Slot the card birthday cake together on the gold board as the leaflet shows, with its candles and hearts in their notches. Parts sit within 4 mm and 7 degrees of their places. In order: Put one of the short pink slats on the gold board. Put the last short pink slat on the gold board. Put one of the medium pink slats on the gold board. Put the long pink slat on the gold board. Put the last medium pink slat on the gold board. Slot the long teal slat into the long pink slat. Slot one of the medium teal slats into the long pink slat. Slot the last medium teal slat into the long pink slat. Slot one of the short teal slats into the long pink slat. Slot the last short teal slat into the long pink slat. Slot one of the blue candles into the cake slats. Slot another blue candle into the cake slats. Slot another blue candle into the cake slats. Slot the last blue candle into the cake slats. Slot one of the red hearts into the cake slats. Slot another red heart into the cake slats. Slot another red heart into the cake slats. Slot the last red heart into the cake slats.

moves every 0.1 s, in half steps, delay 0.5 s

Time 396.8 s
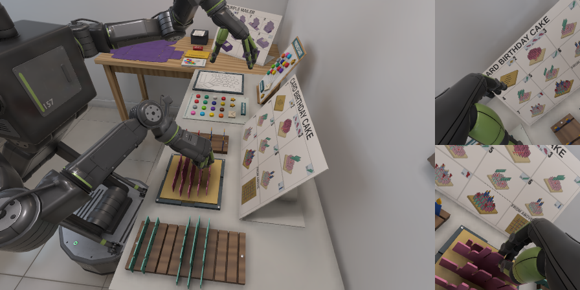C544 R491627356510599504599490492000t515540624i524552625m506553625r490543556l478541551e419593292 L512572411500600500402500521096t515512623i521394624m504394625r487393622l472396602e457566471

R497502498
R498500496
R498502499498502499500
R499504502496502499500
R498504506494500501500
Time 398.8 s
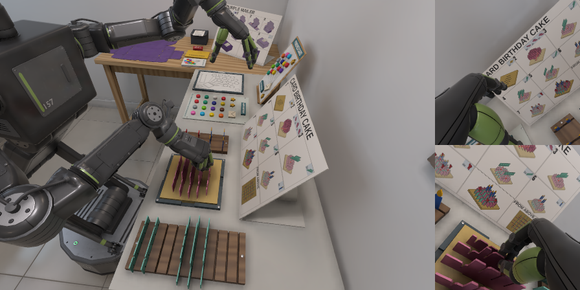C544 R491631357512599497599487489000t515539624i524552625m506553625r490543556l478541551e421594295 L512572411500600500402500521096t515512623i521394624m504394625r487393622l472396602e457566470

Rt500500501r500499505
Rr500499503
Rt500499500r500500502l501500502
Rr500500502
Rr500500502l500500502
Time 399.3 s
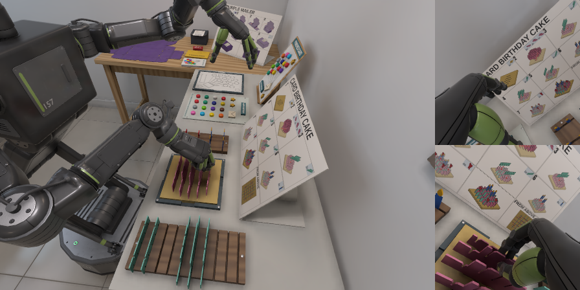C544 R491632357512599497599488489008t515535624i524558625m506558625r490543556l478541551e421594295 L513572411500600500402500521096t515512623i521394624m504394625r487393622l472396602e457566470

Rr500500502l500500502
Rr500500502
Rr500500502l501500502
hold
Rr500499501
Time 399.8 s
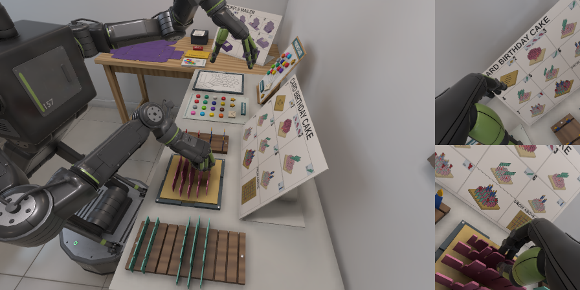C544 R491631357512599497599488489009t515535624i524559625m506559625r490541562l479539557e421594295 L512572411500600500402500521096t515512623i521394624m504394625r487393622l472396602e457566470

R498492499r500499501
R498474499
R497458500
R497456500
R497464500
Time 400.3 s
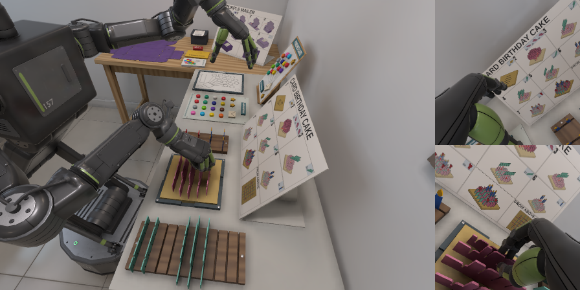C544 R491631357512599497599488489010t515534624i524559625m506559625r490541565l479539559e421594295 L512572411500600500402500521096t515512623i521394624m504394625r487393622l472396602e457566470

R497482500
hold
R498498499
hold
hold
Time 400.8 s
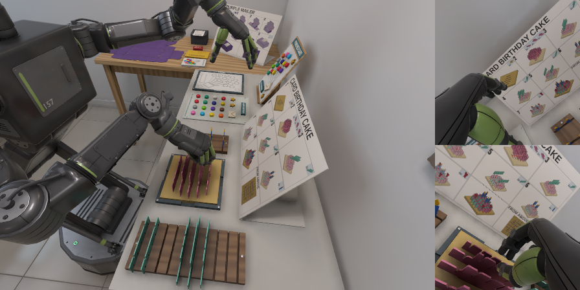C544 R491624357512599497599487489010t515534624i524559625m506559625r490540566l479539560e422591295 L512572411500600500402500521096t515512623i521394624m504394625r487393622l472396602e457566470

hold
hold
hold
hold
Rt500498501i500503501
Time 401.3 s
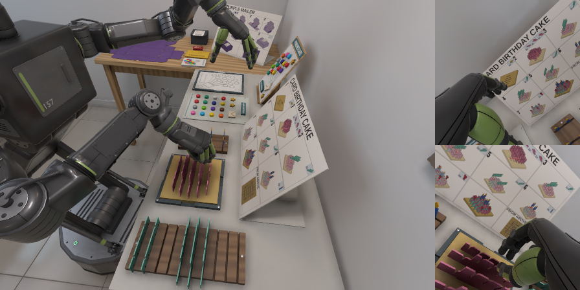C544 R491622357512599497599488489010t515534624i524559625m506559625r490540566l479539560e422589295 L512572411500600500402500521096t515512623i521394624m504394625r487393622l472396602e457566470

Rt500488502i499515503m499492492
Rt500471503i497530503m499483474
Rt500461499i494537499m500486460
Rt501466496i495531495m501494465
Ri494517495m501501476
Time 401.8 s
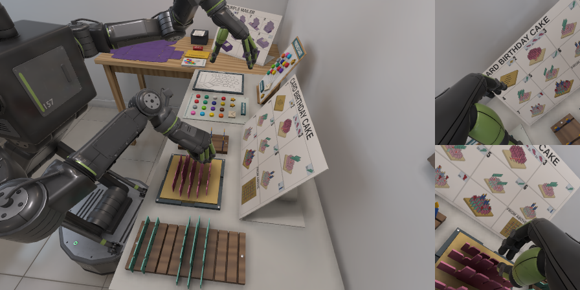C544 R491622357512599497599487489010t515534624i524559625m506559625r490540566l479539560e422589295 L512572411500600500402500521096t515512623i521394624m504394625r487393622l472396602e457566470

hold
Rt500497499
hold
hold
hold
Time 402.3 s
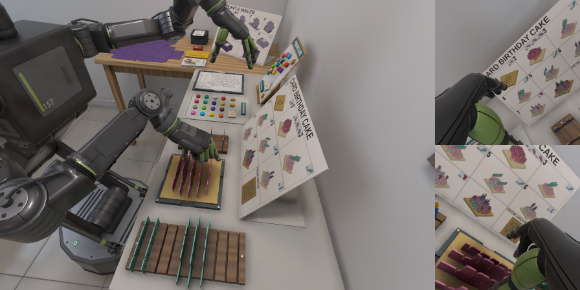C544 R491622357512599497599487489059t515497625i519598626m506542585r490540566l479539560e422589295 L512572411500600500402500521096t515512623i521394624m504394625r487393622l472396602e457566470

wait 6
R498492493t500517501i500488500 L489494512
R498486486 L477496528500498500500
R498482486t500515501i500489500 L464522546500496500500
R498484486t499513500i499489500 L456552560500494500500
R498490479503502500500t499515500i499487500 L453566567500494500500
R498496469t500513500i500488500 L449568569499494502500
R497500460t500511500i500488500 L449566567499494502500
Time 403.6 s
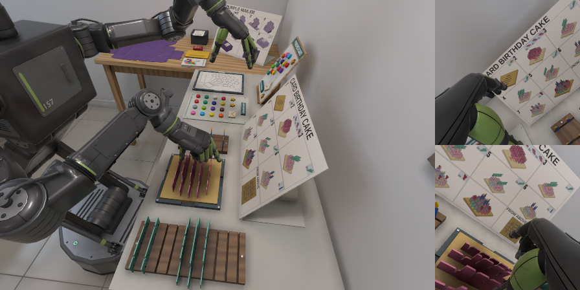C544 R491622356512599497599488489065t516491624i515600625m506544575r490540566l479539560e422589295 L512571412500600501402500521096t515512623i521394624m504394625r487393622l472396602e457566471

R498502456504500501500t500509500i500488500 L449566567500494500500
R497504453504502501500t500508500i500487500 L449566567500494500500
R497504453504502501500t500509500i501488500e475510477 L450566565500494503500
R497504453t500510500i500494500 L453564565500494503500
R497504453502502501500t500502499i500496499 L457560558500496500500
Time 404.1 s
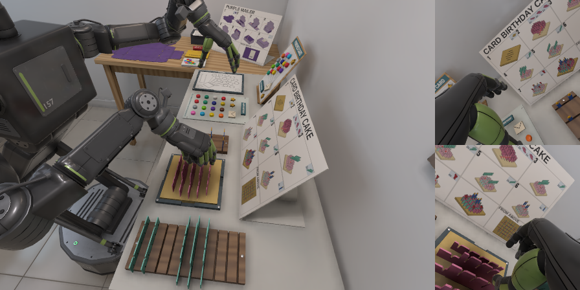C544 R491619351512599498599488488029t515517624i515578625m506544574r490540566l479539560e419588290 L501585428500600500401500516096t515512623i521394624m504394625r487393622l472396602e448577490

R497504453504502501500t501510497i502487496m500500498r500500498l500500498 L471548536
R497504453504502501500t501502499i501496499m500500499r500501500l500500499 L484536518499498502500
R498504452503502500500t501510498i501492498m500500498r500501498l500500499 L495518504
R500504453503502500500t501514496i502489496m500500497r500500497l500500497
R497504453504502501500t501514495i502488495r500500497 L498498499
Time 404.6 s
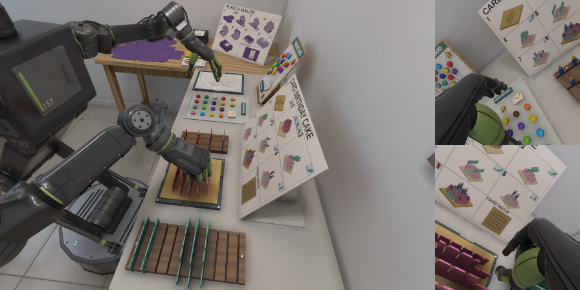C544 R491620339511599502599489487007t515530625i515561626m506543574r490540566l479539560e412589283 L488603447500600500401500510096t515512623i521394624m504394625r487393622l472396602e427582511

R496504455t499494502i499508502m500500502r500500502l500500502
R496504455502502501500m500500502r500500502l500499502
R497504453504502501500i499508502m500500502l500500502
R499504454504502501500m500500501r500500501l500500501
R497504453
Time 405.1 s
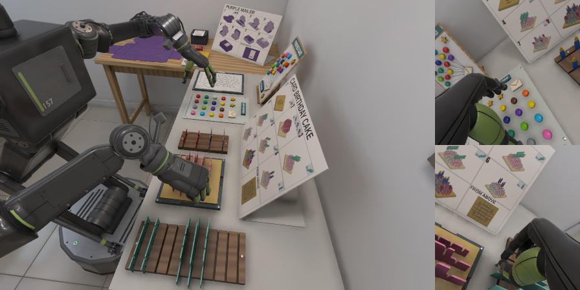C544 R491622327511599505598490485000t516540622i517551623m506544572r490541564l479539558e405589277 L484612452500600500400500509096t515512623i521394624m504394625r487393622l472396602e418581517

R498502456503502500500m500500501
R498504456504502501500
R497504460
R497504460503502500500
R496504465
